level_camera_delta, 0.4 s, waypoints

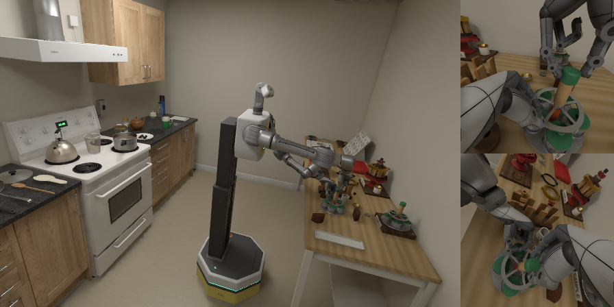R 810 774 1449, -18 96 -20, 64 27 72, 25, tips 14 25 134, 26 66 136, 6 65 135, -11 47 60. L 800 867 1495, 2 76 -65, -100 1 -3, 0, tips 19 -44 118, 20 -55 121, 7 -49 68, -11 -47 60. Base. Camera 1772, 3 37 93, 100 -9 0

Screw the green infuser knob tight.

R499503496500606500485t500516496i498490497m500493497r500500500 L501511502501500500500t499497501i500504499m500501501r500501500 B500500500
